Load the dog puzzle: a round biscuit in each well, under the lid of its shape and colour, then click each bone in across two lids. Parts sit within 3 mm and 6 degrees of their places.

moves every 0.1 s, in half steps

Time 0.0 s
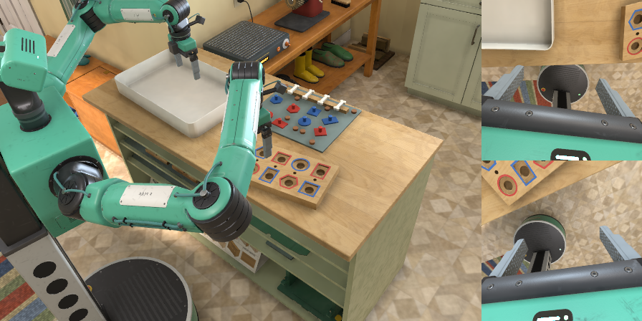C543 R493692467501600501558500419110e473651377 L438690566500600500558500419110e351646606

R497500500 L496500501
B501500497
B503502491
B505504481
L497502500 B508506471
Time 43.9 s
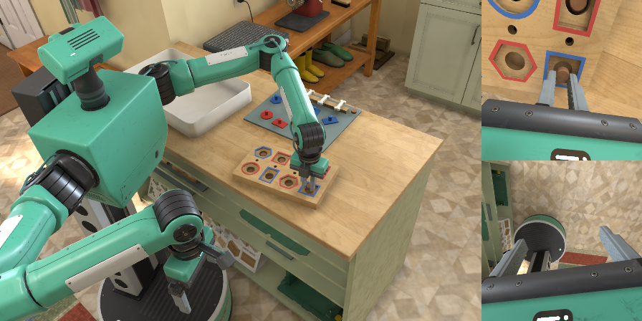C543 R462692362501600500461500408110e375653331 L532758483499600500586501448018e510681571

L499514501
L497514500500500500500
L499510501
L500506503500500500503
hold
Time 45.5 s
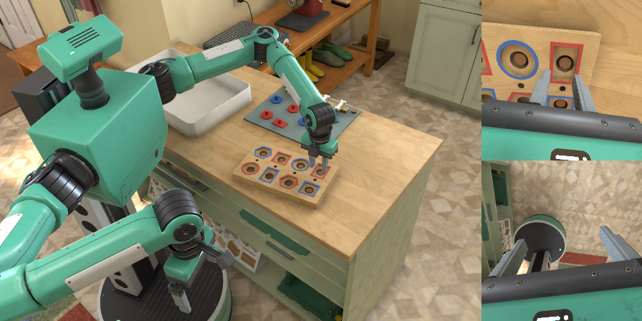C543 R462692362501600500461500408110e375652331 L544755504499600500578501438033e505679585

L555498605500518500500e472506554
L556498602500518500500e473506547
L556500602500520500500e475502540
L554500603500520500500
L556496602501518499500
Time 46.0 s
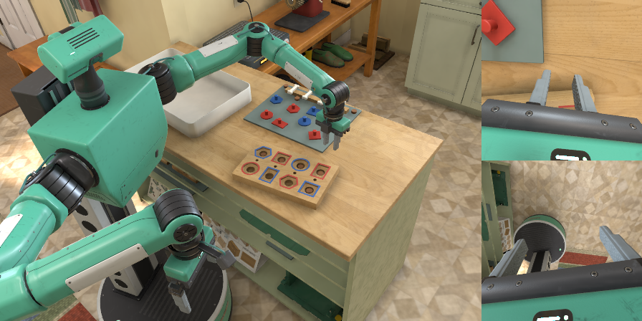C543 R462692362501600500461500408110e375653331 L558755531499600500566501425033e497680597

L554498603501518499500
L554498603500518500500
L555498605500518500500
L556498602500518497500e494500506
L556498602500518497500
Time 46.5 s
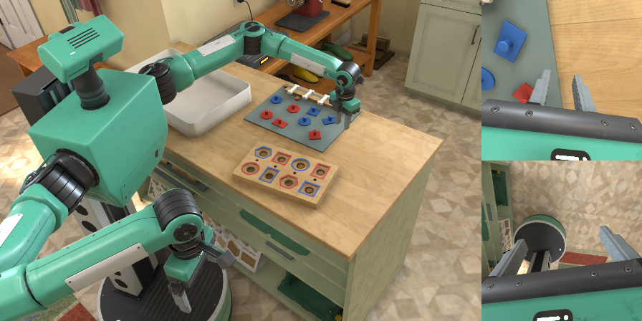C543 R462692362501600500461500408110e375652331 L573756559499600500553500415033e493682603

L556496602501518499500
L554498600500518500500
L553500599501518499500
L547504590501518499500
L539506573501516499500
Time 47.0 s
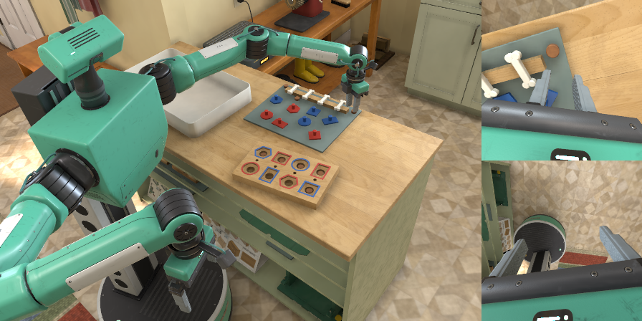C543 R462692362501600500461500408110e375653331 L587756584499600500539500408033e496684599

L527510552501512499500
L516510529500508497500
L507506510
hold
hold
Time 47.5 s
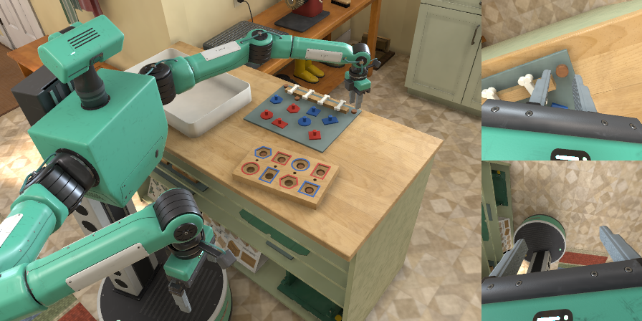C543 R462692362501600500461500408110e375653331 L591758590500600500534500406033e499686595

L497498500
hold
hold
L496496498
hold
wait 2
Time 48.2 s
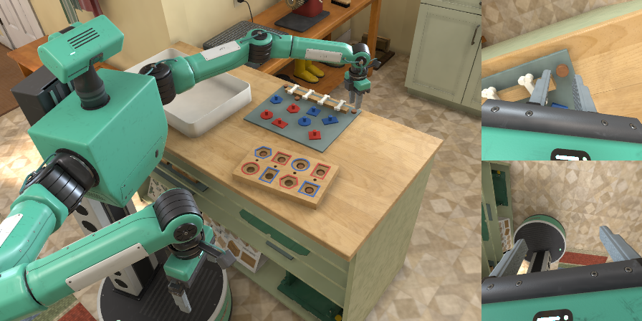C543 R462692362501600500461500408110e375653331 L591758590500600500534500406033e498686596

L497510497
L497522497
L499526499
L497524500
L499518499
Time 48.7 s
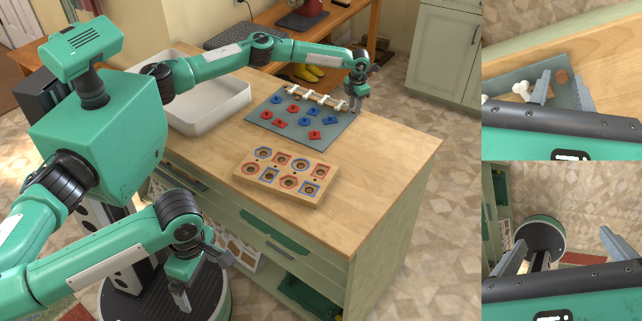C543 R462692362501600500461500408110e375653331 L591764590500600500535500406033e499689594

L497510500
hold
L496498498
L497498497500500500484
hold
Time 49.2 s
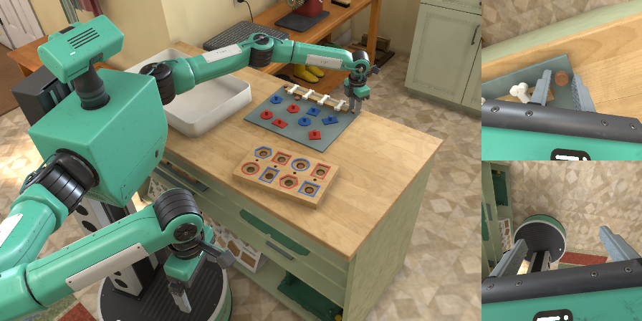C543 R462692362501600500461500408110e375653331 L591765590500600500535500406032e499689594

hold
L497496500
hold
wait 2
L497478500
L493460496
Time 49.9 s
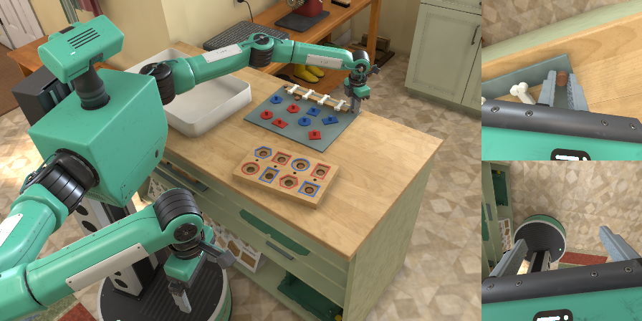C543 R462692362501600500461500408110e375653331 L591764589500600500535500406018e499689594

L472454468e487470527
L451460439
L434474419
L429488411
L424498406
